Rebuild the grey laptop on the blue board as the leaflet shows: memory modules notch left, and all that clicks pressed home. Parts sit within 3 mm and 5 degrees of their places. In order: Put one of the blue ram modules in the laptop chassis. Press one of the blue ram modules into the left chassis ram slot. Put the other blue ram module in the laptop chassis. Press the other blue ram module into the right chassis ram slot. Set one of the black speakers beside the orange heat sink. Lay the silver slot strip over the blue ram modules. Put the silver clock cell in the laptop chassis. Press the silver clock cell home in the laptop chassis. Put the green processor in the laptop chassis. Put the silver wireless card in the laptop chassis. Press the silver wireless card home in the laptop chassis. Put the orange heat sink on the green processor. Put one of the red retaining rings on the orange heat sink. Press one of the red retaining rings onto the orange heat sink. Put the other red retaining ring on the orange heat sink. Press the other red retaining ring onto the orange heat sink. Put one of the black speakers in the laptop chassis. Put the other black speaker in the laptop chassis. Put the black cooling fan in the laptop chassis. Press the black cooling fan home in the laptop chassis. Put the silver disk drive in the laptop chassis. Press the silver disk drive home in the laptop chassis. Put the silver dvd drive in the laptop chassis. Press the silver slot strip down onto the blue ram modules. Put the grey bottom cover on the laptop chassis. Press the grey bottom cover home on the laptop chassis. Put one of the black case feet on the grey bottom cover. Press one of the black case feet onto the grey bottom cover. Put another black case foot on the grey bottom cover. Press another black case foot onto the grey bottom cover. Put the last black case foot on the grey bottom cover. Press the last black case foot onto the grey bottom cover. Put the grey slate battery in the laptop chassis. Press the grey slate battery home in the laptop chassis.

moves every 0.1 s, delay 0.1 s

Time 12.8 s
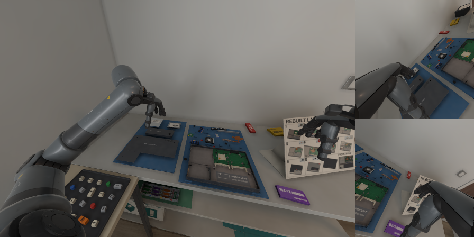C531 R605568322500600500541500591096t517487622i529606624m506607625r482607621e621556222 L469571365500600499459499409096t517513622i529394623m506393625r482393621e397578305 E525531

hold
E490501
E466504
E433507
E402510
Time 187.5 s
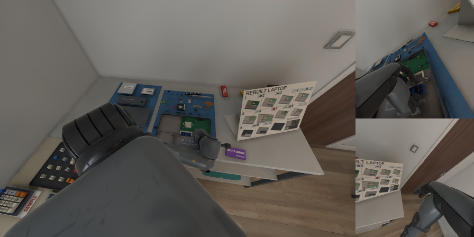C555 R634559276500600500573500568096t517487622i529606623m506607625r482607621e610546178 L527660321500600503517502401012t517474608i526436610m506456569r487459562e442614304 E548555

L500504500
hold
Lt500499499i500503498m500500501r500501501
L500501499t500501500i500499499m500500504r500501503
Lt500502500i500496499m500500505r500501505
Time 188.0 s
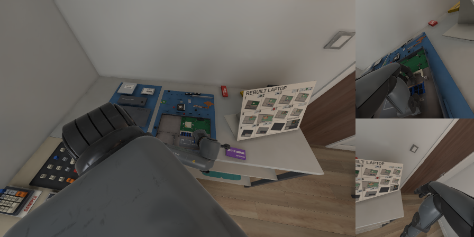C555 R634558276500600500573500568096t517487622i529606623m506607625r482607621e610546178 L527662321501600503517503401012t517474607i526436609m506456569r487459562e442614304 E548555

Li500496500
Lt500502501i500496501m500500502
Li500497501
hold
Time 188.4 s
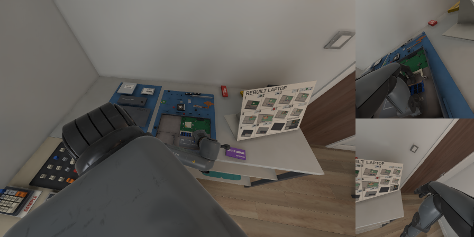C555 R634559276500600500573500568096t517487622i529606623m506607625r482607621e610546178 L527662321500600503517503401015t517476607i526432609m506456574r487460567e441614303 E548555

hold
hold
Lt500506501i500497500
Lt500507501
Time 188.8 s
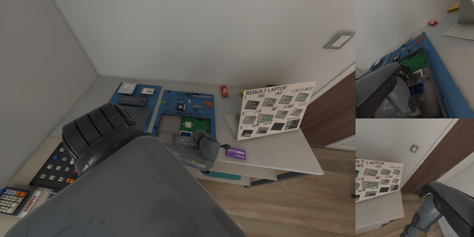C555 R634558276500600500573500568096t517487622i529606623m506607625r482607621e610546178 L527662321500600503517502401016t517476607i526430609m506456575r487460567e442614303 E548555

hold
Lt500505501
hold
Lt500502501
hold
Lt500502500i500501499
Lt501497499i500504498m500500499r500500499
L499497500500501500500t500493499i499508498m500500497r500500497
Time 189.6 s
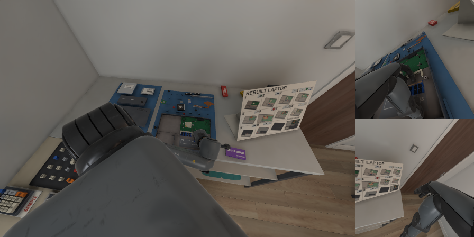C555 R634558276500600500573500568096t517487622i529606623m506607625r482607621e610546178 L527661321500600502517502401023t517481608i526428609m506456575r487460567e442614303 E548555

L499488499500503500500t501491498i500508497
L500483499500508500500t500494499i499505498e494493511
L500486498500518500500t500501500i500497500m500500501r500500501
L499492498500526500500t499509502i501489503m500500503r500500502
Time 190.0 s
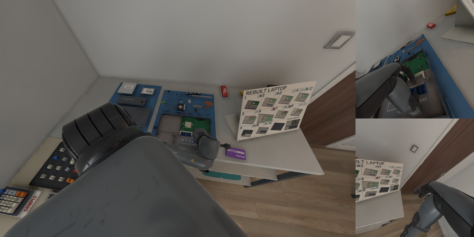C555 R634558276500600500573500568096t517487622i529606623m506607625r482607621e610546178 L527657321501600502511502401012t518474606i526436606m506456572r487460564e440613306 E548555

L499497498500529500500t499511502i501487503r500500503
L499499497500530500500
L499500497500530500500e479470522
L499500497500529500500
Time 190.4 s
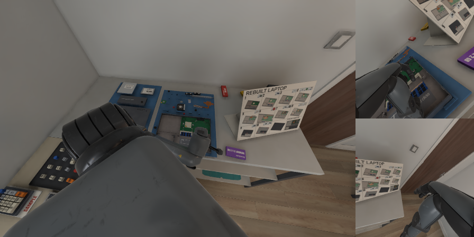C555 R634558276500600500573500568096t517487622i529606623m506607625r482607621e610546178 L527655320501600502469502405027t517483608i527424609m506456575r487460567e430603314 E548555

L500500497500529500500
L499500497500529499500
L499500498500529499500e489464519
L499500498500529500500
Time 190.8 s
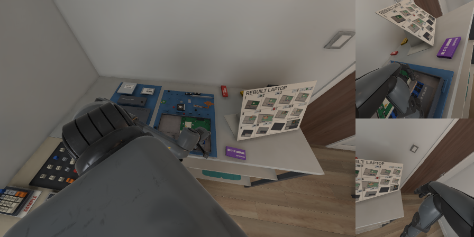C555 R634558276500600500573500568096t517487622i529606623m506607625r482607621e610546178 L526655318502600502430502428029t517485608i527422609m506456575r487460567e423589322 E548555

L500500498499530500500
L500500498499530500500
L499500498500529500500
L500501498500526500500
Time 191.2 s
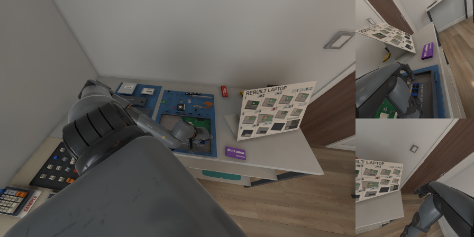C555 R634559276500600500573500568096t517487622i529606623m506607625r482607621e610546178 L526655317502600500406502467029t517485608i527422609m506456575r487460567e421575330 E548555

L500505499499520500500
L500506500499512499500
L500503500500505499500
L500501500500501500500
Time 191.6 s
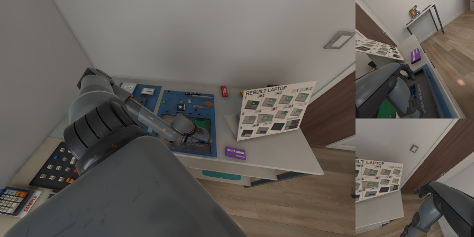C555 R634559276500600500573500568096t517487622i529606623m506607625r482607621e610546178 L526657316502600500400502497029t517485608i527422609m506456575r487460567e423569334 E548555

hold
hold
hold
L499506501
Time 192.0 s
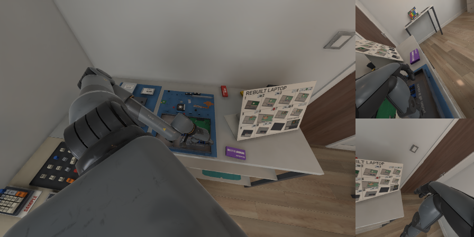C555 R634559276500600500573500568096t517487622i529606623m506607625r482607621e610546178 L526657316502600500400502498029t517485608i527422609m506456575r487460567e424568334 E548555

L499512501
L499512501
L499510501
hold
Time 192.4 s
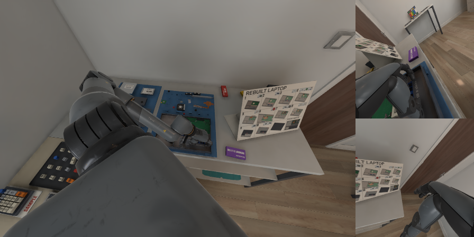C555 R634559276500600500573500568096t517487622i529606623m506607625r482607621e610546178 L526661317502600499400502498029t517485608i527422609m506456575r487460567e424571334 E548555

L500505500
hold
L500504500500500500500t501501501
hold
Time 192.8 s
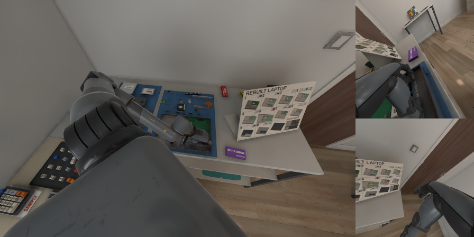C555 R634559276500600500573500568096t517487622i529606623m506607625r482607621e610546178 L526662317502600500400502498028t517484607i527422609m506456575r487460567e424572334 E548555

Lt501502501
L500504501t501502501
L500504504
L500503508
L501503511t500501501
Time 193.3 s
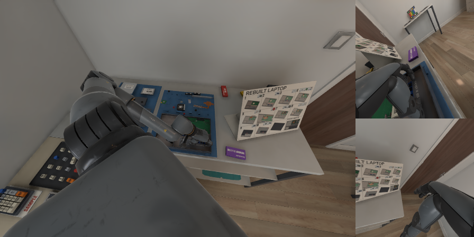C555 R634559276500600500573500568096t517487622i529606623m506607625r482607621e610546178 L526661318502600499400502498029t518485608i527422609m506456575r487460567e425571334 E548555

L501502512
L501502511
L501501509t498501501
L500501508
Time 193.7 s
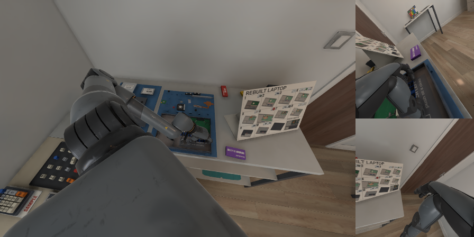C555 R634559276500600500573500568096t517487622i529606623m506607625r482607621e610546178 L527661321502600499400502498030t519485608i527422609m506456575r487460567e425570335 E548555

L500502507501500500500
L500502507t497501500
Lt496501500
hold
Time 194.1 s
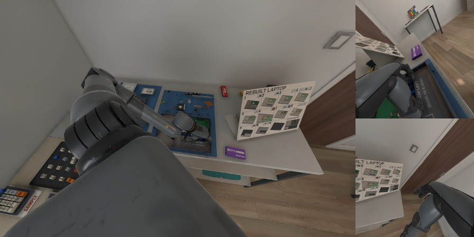C555 R634558276500600500573500568096t517487622i529606623m506607625r482607621e610546178 L527661323502600500400502498030t520485608i527422609m506456575r487460567e426569336 E548555

Lt495500500
hold
Lt494500500
hold
L499502505t494500500
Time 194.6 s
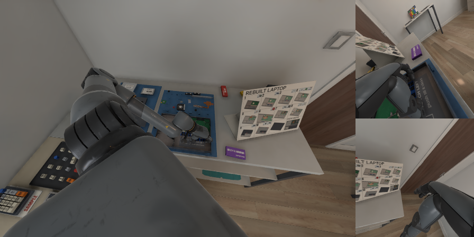C555 R634559276500600500573500568096t517487622i529606623m506607625r482607621e610546178 L527661323502600500400502498030t519485608i527422609m506456575r487460567e426569336 E548555

L500501504t493500500
L501501501
L502501501t498500500
L503501501
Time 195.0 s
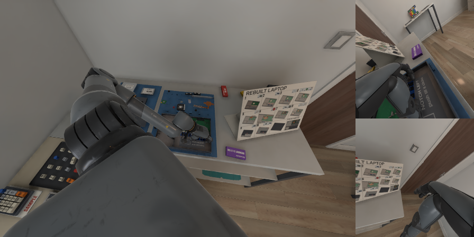C555 R634559276500600500573500568096t517487622i529606623m506607625r482607621e610546178 L527661323502600500400502498030t514485608i527422609m506456575r487460567e426569335 E548555

L503501502t500499500
hold
L502501502t501499500
hold
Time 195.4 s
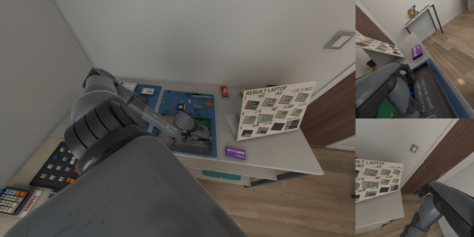C555 R634559276500600500573500568096t517487622i529606623m506607625r482607621e610546178 L528661323502600500400502498030t515485608i527422609m506456575r487460567e426570336 E548555

Lt501499500
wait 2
L500500499
L499498497
L499491497500499499500
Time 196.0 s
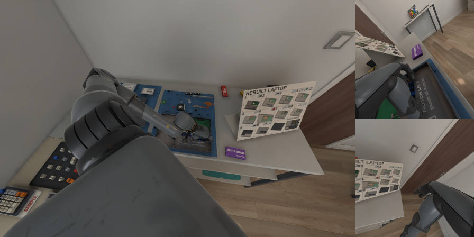C555 R634559276500600500573500568096t517487622i529606623m506607625r482607621e610546178 L528661323502600500400502498029t517484608i527422609m506456575r487460567e426570336 E548555

L500484499500496499500t501502502i500498502
L500487502500487499500e492501495
L500493504501478498500e488515487
L500497504501473497500t500501500e488525482
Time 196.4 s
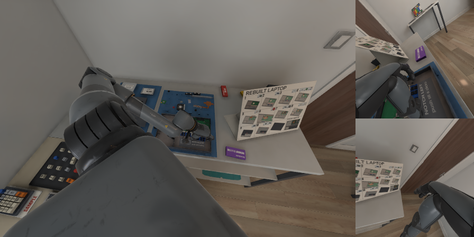C555 R634558276500600500573500568096t517487622i529606623m506607625r482607621e610546178 L528656323503600500401503489031t517485609i527421610m506456575r487460567e424569334 E548555

L499499505502472496500e491528481
L500500505502473496500
L501500504502473497500
L500501504502472497500
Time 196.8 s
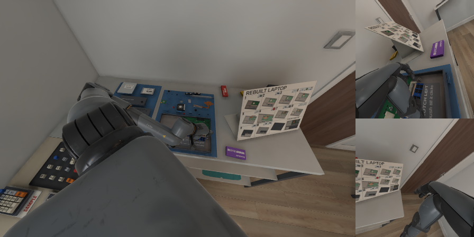C555 R634558276500600500573500568096t517487622i529606623m506607625r482607621e610546178 L528655325507600505414509450032t517486609i527420611m506456575r487460567e420580326 E548555

L500501505503472498500
L501500505503473498500e513533481
L501500504503473498500e517531482
L501501504503473499500
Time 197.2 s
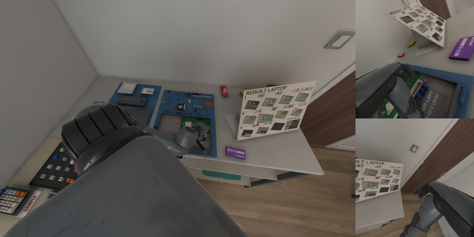C555 R634558276500600500573500568096t517487622i529606623m506607625r482607621e610546178 L528655327508599511443514419032t517486609i527420611m506456575r487460567e423595317 E548555

L501501504503474499500
L501501503503477499500
L501501502502482500500
L501501501501490500500
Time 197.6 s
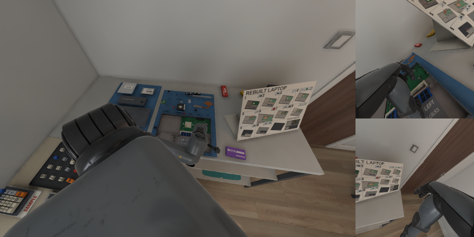C555 R634558276500600500573500568096t517487622i529606623m506607625r482607621e610546178 L528656329504598518478519404032t517486609i527420611m506456575r487460567e431607309 E548555

L500500501501497500500
hold
L500500500
hold
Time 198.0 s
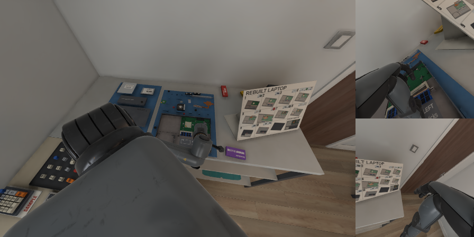C555 R634558276500600500573500568096t517487622i529606623m506607625r482607621e610546178 L528656330503598520487520403032t517486609i527420611m506456575r487460567e434610306 E548555

hold
L501505499
L501509498499500501500
L501510499e503500502
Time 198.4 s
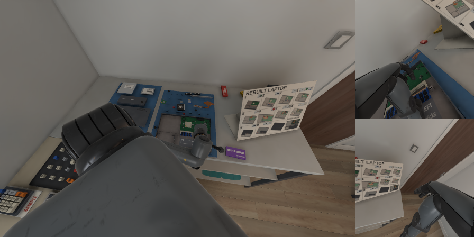C555 R634558276500600500573500568096t517487622i529606623m506607625r482607621e610546178 L528657329502598520487520403032t517486609i527420611m506456575r487460567e434610306 E548555

L501508500
L500505500
hold
Lt501501501
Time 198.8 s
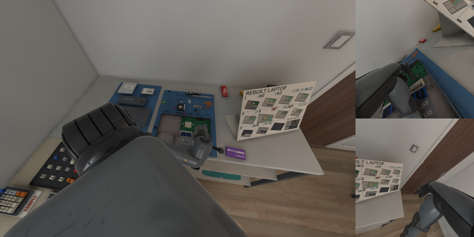C555 R634559276500600500573500568096t517487622i529606623m506607625r482607621e610546178 L529660329502598519487519403031t517486608i527420611m506456575r487460567e435610307 E548555

hold
hold
L500501502501500500500t501502502
L500501503
L500502503497500501500
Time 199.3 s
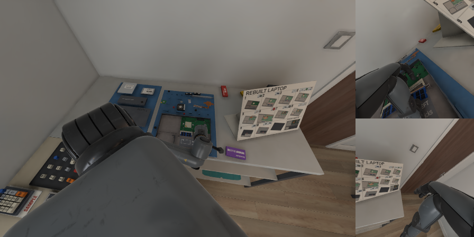C555 R634559276500600500573500568096t517487622i529606623m506607625r482607621e610546178 L529660330502598519487519403032t517487609i527420611m506456575r487460567e435610307 E548555

L500504503493500501500
L500505503491500501500
L500505502491500502500i500501500
L499505501t501495500i500505499m500500499r500500499
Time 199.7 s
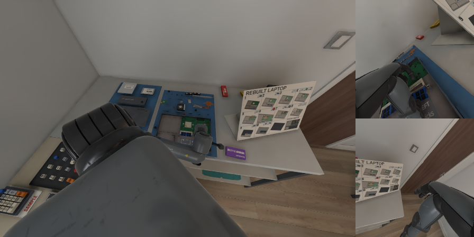C555 R634558276500600500573500568096t517487622i529606623m506607625r482607621e610546178 L529660330501600508486508401033t517487610i527420611m506456575r487460567e435610307 E548555

L499505500498500501500t500495500m500500498r500500498
L499505501498500501500r500500497
L500503502497500500500m500500498
L500503503
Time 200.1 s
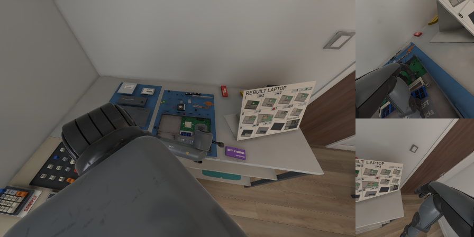C555 R634558276500600500573500568096t517487622i529606623m506607625r482607621e610546178 L529661330500600503486503401029t517486609i527425610m506456573r487460565e435610308 E548555

L500502504499500501500
L500502505
L500502505
L499503505500499500500
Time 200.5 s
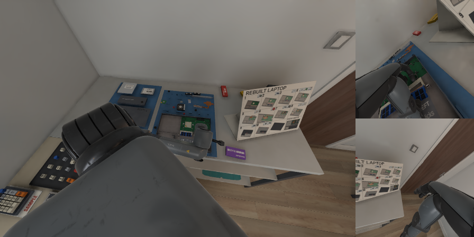C555 R634558276500600500573500568096t517487622i529606623m506607625r482607621e610546178 L529661330499600501486501401030t517487610i527425610m506456572r487460564e435610308 E548555

L499503506
L500503506
hold
hold
hold
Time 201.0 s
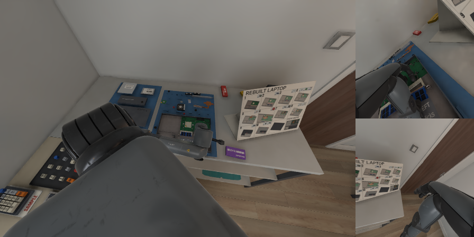C555 R634558276500600500573500568096t517487622i529606623m506607625r482607621e610546178 L529661331500600500486500401031t516488610i527425610m506456572r487460564e435610308 E548555

hold
hold
hold
hold
L499503505500500500500
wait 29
L500502502503499500500
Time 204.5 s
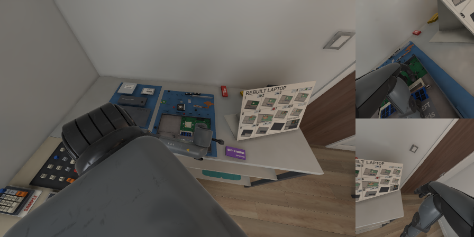C555 R634558276500600500573500568096t517487622i529606623m506607625r482607621e610546178 L529661331500600500486500401031t517488610i527425610m506456572r487460564e435610308 E548555

L499501499505499500500t500496499i500498500m500500501r500500501
L499501498504500500500t501498499i501497500m500500502r500500502
L499500498503500500500i500496500m500500503r500500503
hold
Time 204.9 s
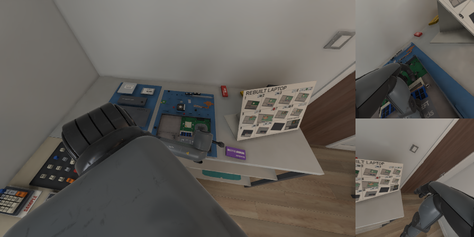C555 R634559276500600500573500568096t517487622i529606623m506607625r482607621e610546178 L529661329500600505486505401030t517486609i527423610m506456573r487460565e435610307 E548555

hold
hold
L501499498508500499500t500501500
L502498497514500498500t500499498i500502499
